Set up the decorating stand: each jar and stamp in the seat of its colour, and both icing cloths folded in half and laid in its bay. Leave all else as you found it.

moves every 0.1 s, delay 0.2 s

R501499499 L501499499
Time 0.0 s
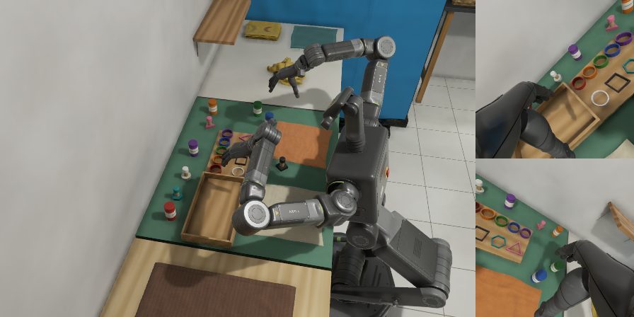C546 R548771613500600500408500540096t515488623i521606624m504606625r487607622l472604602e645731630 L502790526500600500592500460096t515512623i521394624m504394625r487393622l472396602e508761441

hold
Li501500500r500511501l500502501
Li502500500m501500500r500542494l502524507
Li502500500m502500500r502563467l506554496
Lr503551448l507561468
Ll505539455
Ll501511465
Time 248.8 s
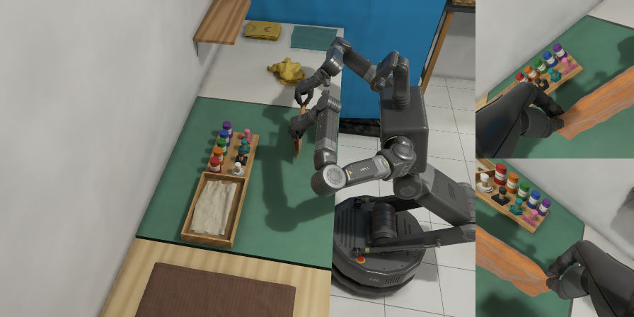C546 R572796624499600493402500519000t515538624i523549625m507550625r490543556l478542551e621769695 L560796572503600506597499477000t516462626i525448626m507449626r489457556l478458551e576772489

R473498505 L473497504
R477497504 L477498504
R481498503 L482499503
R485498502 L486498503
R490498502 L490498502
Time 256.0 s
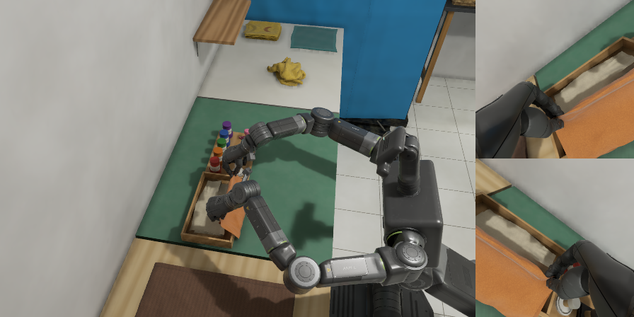C546 R492807530500600493402502518000t515538624i523549625m507550625r489543556l478542551e582777571 L481807478503600507597499476000t516462626i524448626m507450626r489457556l478458551e545779403

R481513504500500499500 L482514504
R482514504500500498500 L482515504500500498500
R484514504 L483514503
R485514503500500498500 L485513503500500498500
R487512503 L487512503
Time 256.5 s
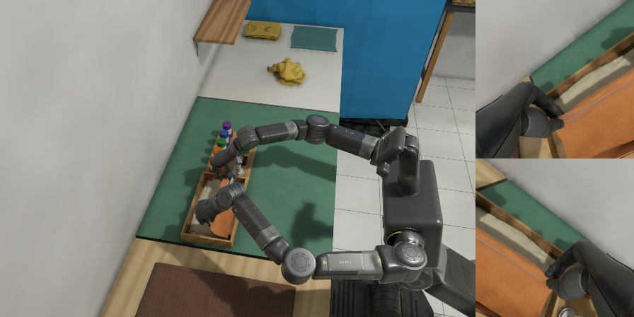C546 R482814532504600492402505518000t515538624i523549625m507550625r490543556l478542551e577780563 L471814480507600506597495476000t516462626i524448626m507450626r489457556l478458551e544781412

R489510502499500499500 L489510502499500499500
R491509502 L490509501
R493508501500500500500 L492507501
R495506501 L495505501
R496504501 L497503501
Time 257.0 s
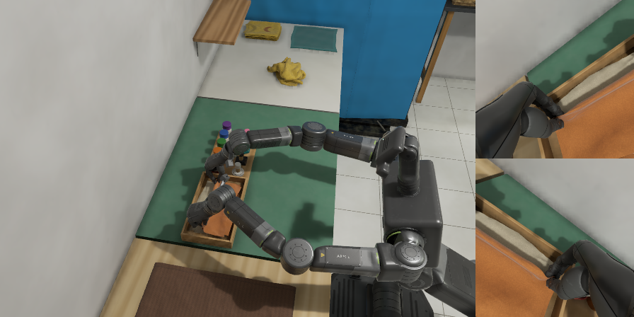C546 R476820533506599491402507518000t515538624i523549625m507550625r490543556l478542551e573782555 L465820481509599505597493476000t516462626i524448626m507450626r489457556l478458551e544783421

L499501500
hold
hold
hold
hold
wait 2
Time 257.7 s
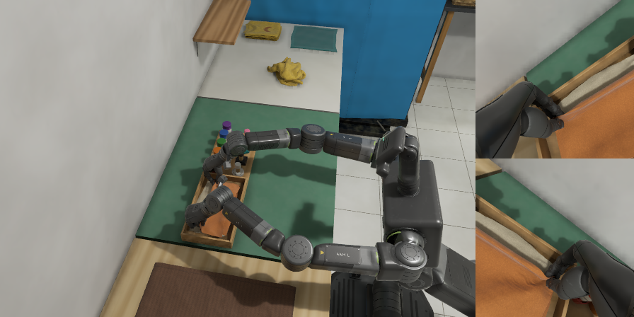C546 R474822534506600492402507518000t515538624i523549625m507550625r490543556l478542551e572782552 L463822481508600505597493476000t516462626i524448626m507450626r489457556l478458551e544783424

R503498500
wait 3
R500500500 L501501500
R499502500 L501503500
R498503500 L500504500
R497503501 L500503500
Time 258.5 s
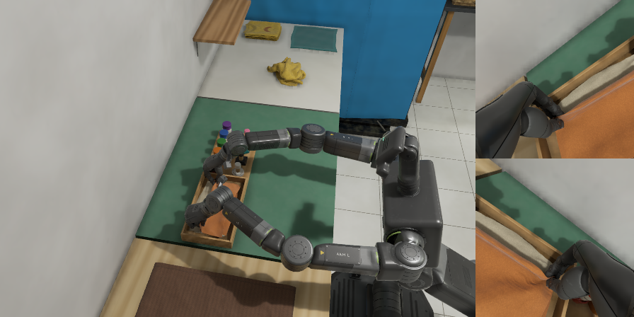C546 R474822534505600492402507518000t515538624i523549625m507550625r490543556l478542551e572782553 L463822481508600505597493476000t516462626i524448626m507450626r489457556l478458551e544783424

hold
Li495519491
L502499499
hold
hold
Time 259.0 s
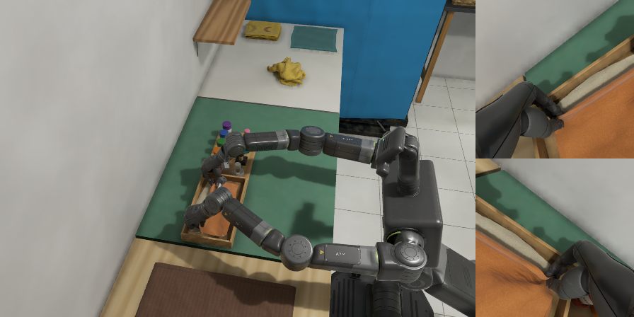C546 R473823534506600492402507518000t515538624i523549625m507550625r489543556l478542551e571783550 L462823482508600505597493476000t516462626i524448626m507449626r489457556l478458551e544784425

hold
Rt504532484m497485491 Lt504463482i495518492
Rt503522490i498491496m498492494r500499502l500499501 Lt502474488i497510495m498509493r500501502l500501501
Rt501502497i500508500m499507498r500499503l501498505 Lt500496496i500495499m499493498r500501503l501502505
Rt500488500i501518500m499518500r500498508l501499506 Lt499513499i500486500m499483499r500502508l501503506
Rt500484501i499518500m500518501r500499505l501498507 Lt499517500i500484500m500483500r500501505l501502506
Rt500484502i499515500m500513501 Lt499517501i500486500m500487501
Rt500493501i499506500m500504500r500500502 Lt500507500i500494499m500495500r500500502
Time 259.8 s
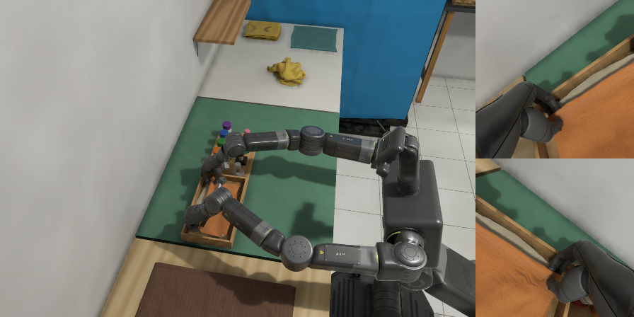C546 R473823534506600492402507518012t515534623i524560625m506562625r490541561l478540556e571783550 L462824482508600505597493476012t515465624i524439626m506438625r490459561l478461556e544784424

Rt500499500 Lt500501500m500499500l500500502
Rr500500502 Lm500501500r500500502
Rr500500502 Lr500500502
hold
Rr500499501 Lr500501501
hold
R502498499m501501501 L502498500
hold
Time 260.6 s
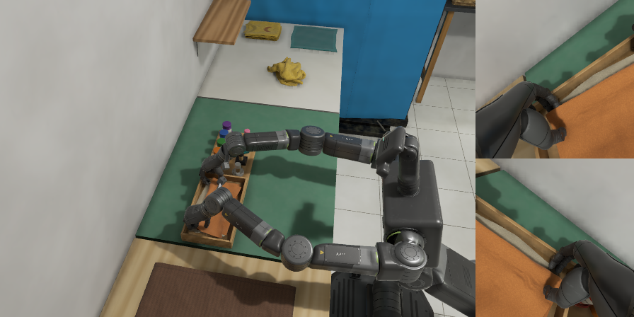C546 R473823534505600492402507518030t515524624i523570625m506569625r490541566l479539559e571783550 L462824482508600505597493476031t515476624i524430625m506431625r490459566l478461560e544784424

R502497499 L502497500
R502496500 L502495499
R502492500m499500499 L501492499
R502489499 L501489499
R501484498500500501500 L502485500501500501500
R502480498500500502500 L502480500501500502500
R504475498 L503475499
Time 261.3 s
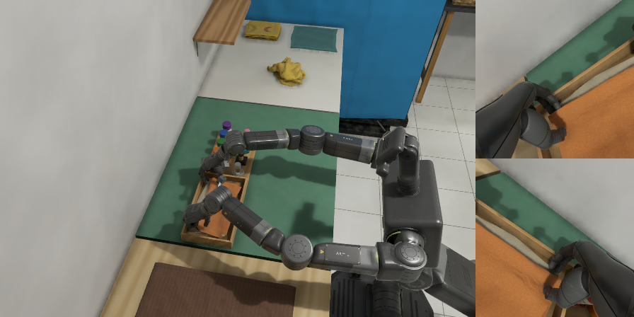C546 R473821534505600492402507518030t515524624i523570625m506570625r490540566l479539559e571781550 L462822481508600505597493476031t515476624i524430625m506431625r490460566l478461560e544783425

R507471498501500502500 L505471498500500502500
R513470497501500503500e506487514 L512469497500500503500e499487486
R519470497501500504500e510488524 L518469494501500504500e498488475
R525472496500500503500 L524472492501500503500
R528474495500500503500 L527474492501500503500
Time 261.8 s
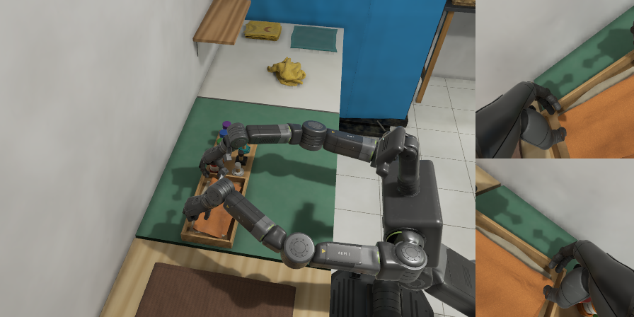C546 R474809533502600493402503518030t515524624i523570625m506570625r490540566l479539559e572776553 L464810481505600506597497476031t515476624i524430625m506431625r490460566l478461560e544778422

R530477495500500503500 L528476492501500503500
R531479496501500503500 L529478491501500503500
R533480496501500503500 L531481490500500503500
R535484496501500503500 L533484489500500503500
R536487496500500503500e517496523 L534487489501500503500
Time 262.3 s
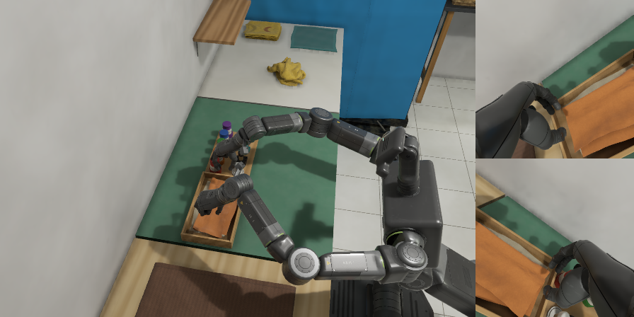C546 R487797531496600494402497518030t515524624i523570625m506570625r490540566l479539559e580773567 L476797477499600508597503476031t515476624i524430625m506431625r490460566l478461560e545775406

R536489496500500503500 L535489489501500503500e506497475
R536490496500500503500 L535491488501500503500
R535491496501500503500 L533491489500500503500
R532492496501500502500 L530492489500500502500
R528492496500499502500 L527492491500500502500
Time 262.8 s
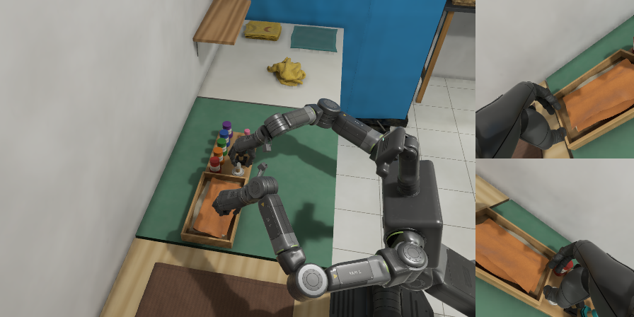C546 R504791529490599495402491519030t515524624i523570625m506570625r490540566l479539559e588771578 L492792472492599509597510477031t515476624i524430625m506431625r490460566l478461560e548773393

R524493497500499502500 L523493492
R520494498 L519494494501500501500
R515495499 L514496496500501501500
R511496499500500500500 L510497497
L506498498
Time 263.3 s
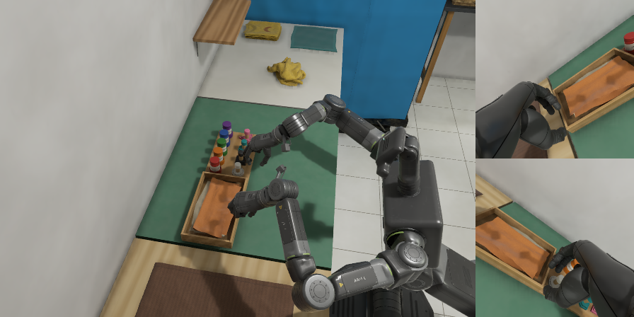C546 R517788527486599496403486518030t515524624i523570625m506570625r490540566l479539559e594771584 L504788468489599510596513477031t515476624i524430625m506431625r490460566l478461560e550773385

L503498499500500500500
R501499500
hold
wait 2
R505497500t500496500i500503500m500503500 L505497498t500503500i500497501m500497500
R510495501500500501500t500491500i500508500m500509500 L509495496t500508500i500492501m500491500
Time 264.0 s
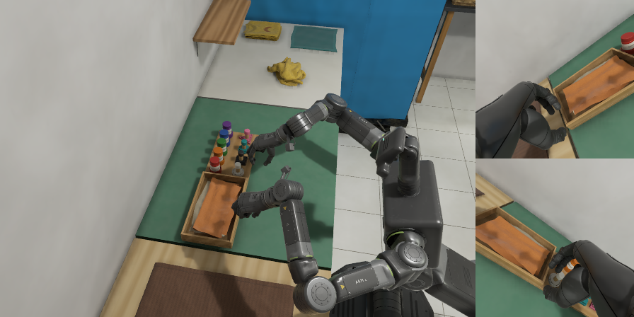C546 R519788527486599496403487518030t515524624i523570625m506570625r490540566l479539559e595770585 L506788467488599510596514476031t515476624i524430625m506431625r490460566l478461560e551773384

R516492502t500486500i500514500m500514500e508495506 L513493492t500513500i500487500m500486500e505495491
R520491503t500483500i500516500m500516500 L517491490501500501500t500517500i500484500m500483500
R525489503501500501500t500483500i500517500m500516500 L521488487t500518500i500483500m500483500
R528487503 L525487485500500501500
R532485504 L528485483
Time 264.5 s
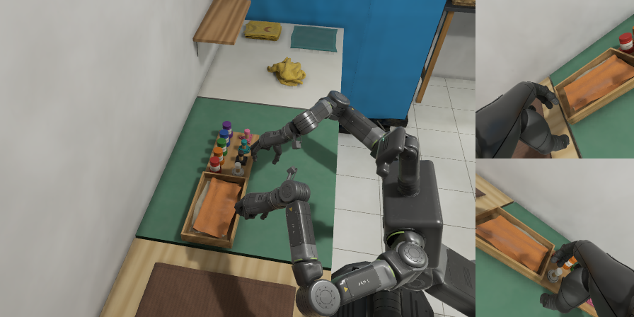C546 R525785528485599496403485518063t515508625i523586626m506586625r490540566l479539559e598769587 L511785464487599510596515476063t515491625i524414626m506414626r490460566l478461560e552772381

R533485505500500501500 L529485482500500501500
R533485505 L528485483
R530486504500500501500 L525487484500500501500
R524489503 L521489487
R520491503e511494505 L518491490
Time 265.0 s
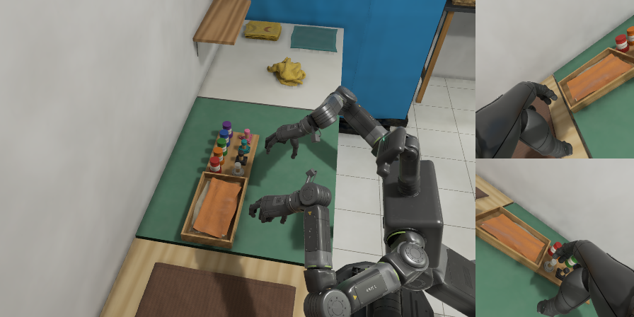C546 R540778530482598497403483518080t515499624i523594625m506594625r490540566l479539559e605767592 L524779456486598511596517477081t515501625i524406626m506406626r490460566l478461560e557769373

R515493502 L513493493500500500500
R511494501 L510495495
R506497500 L505497497
hold
R501499500
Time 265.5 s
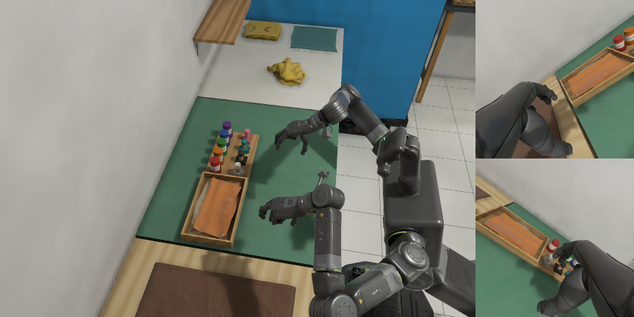C546 R548775531482598497403483518080t515499624i523594625m506594625r490540566l479539559e610764594 L531776451485598511596517477081t515501625i524406626m506406626r490460566l478461560e560768370

L501498500
hold
hold
hold
hold
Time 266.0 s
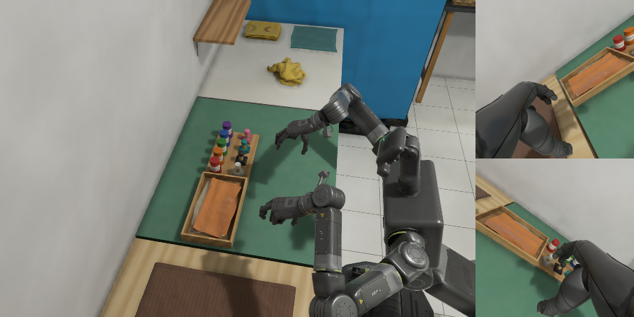C546 R548775531482598497403483518080t515499624i523594625m506594625r490540566l479539559e610764594 L531775451485598511596517477081t515501625i524406626m506406626r490460566l478461560e560767369

hold
hold
hold
hold
hold
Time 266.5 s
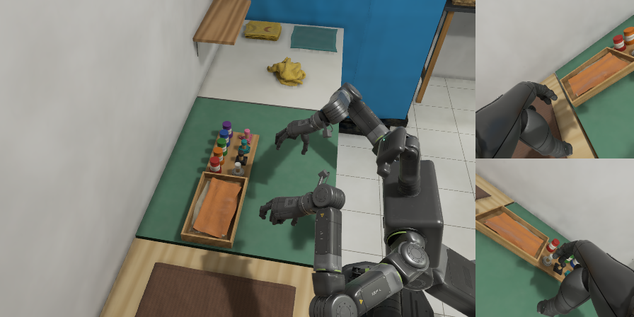C546 R548775531482598497403483518080t515499624i523594625m506594625r490540566l479539559e610764594 L531775451485598511596517477081t515501625i524406626m506406626r490460566l478461560e560767369

hold
hold
hold
hold
hold
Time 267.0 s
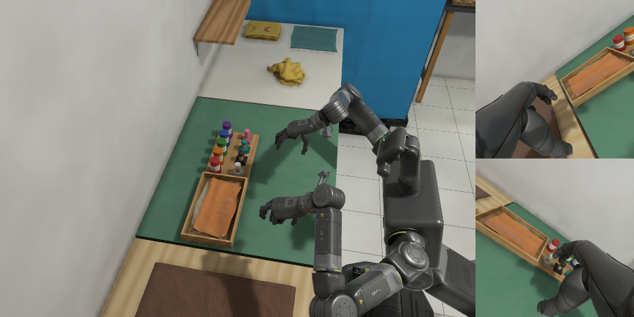C546 R548775531482598497403483518080t515499624i523594625m506594625r490540566l479539559e610764594 L531775451485598511596517477081t515501625i524406626m506406626r490460566l478461560e560767369

done
